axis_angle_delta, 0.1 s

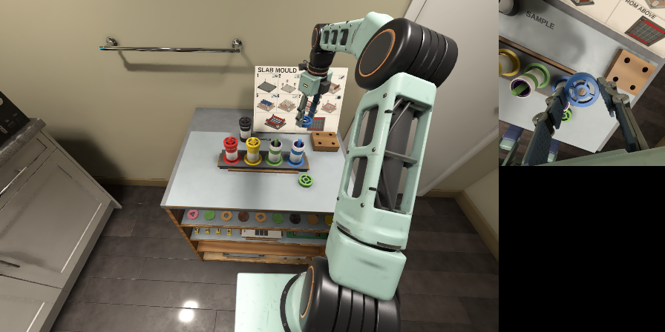R 646 -72 197, 0 -1 -100, 63 -77 1, 55. Base. Camera -3 136 685, 64 1 -77, 2 -100 0

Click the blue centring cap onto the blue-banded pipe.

position: -3.9 1.2 0.4; rotation: 0.11 0.11 -0.99 4.6; gripper: 4.5
base: 0.0 0.0 0.0
